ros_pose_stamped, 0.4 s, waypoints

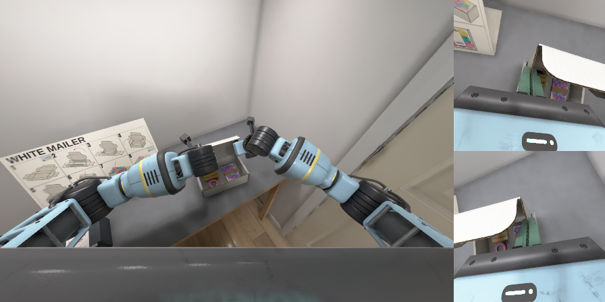R 576 -55 150, 60 25 -76, 38 -93 0, 2. L 497 120 151, 58 28 -76, 44 -90 1, 2. Base. Head 0 47. Camera 124 1 619, 68 0 -73, 0 -100 0
right_pose: {position: {x: 0.5757, y: -0.0549, z: 0.1499}, orientation: {x: -0.922, y: -0.179, z: -0.338, w: 0.068}}
right_gripper: {position: 0.0021}
left_pose: {position: {x: 0.4969, y: 0.1202, z: 0.1510}, orientation: {x: -0.915, y: -0.213, z: -0.336, w: 0.073}}
left_gripper: {position: 0.0021}
base: {forward: 0.0000, left: 0.0000, turn_left: 0.000}
head: {pan: -0.001, tilt: 0.822}

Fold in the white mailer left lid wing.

right_pose: {position: {x: 0.5496, y: -0.0728, z: 0.1189}, orientation: {x: -0.834, y: -0.151, z: -0.520, w: 0.106}}
right_gripper: {position: 0.0003}
left_pose: {position: {x: 0.4675, y: 0.1086, z: 0.1218}, orientation: {x: -0.824, y: -0.196, z: -0.520, w: 0.111}}
left_gripper: {position: 0.0000}
base: {forward: 0.0002, left: 0.0003, turn_left: 0.000}
